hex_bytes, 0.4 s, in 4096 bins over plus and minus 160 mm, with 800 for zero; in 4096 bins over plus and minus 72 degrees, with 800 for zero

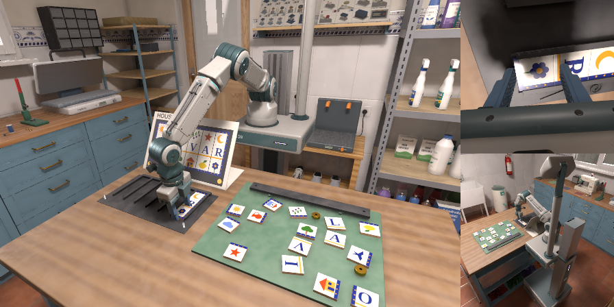R -176 509 657, 6 99 13, 45 -14 88, 57. Base. Camera 531, -1 43 90, 100 3 0

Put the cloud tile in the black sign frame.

74281A5F98B67F881F7BC800800800
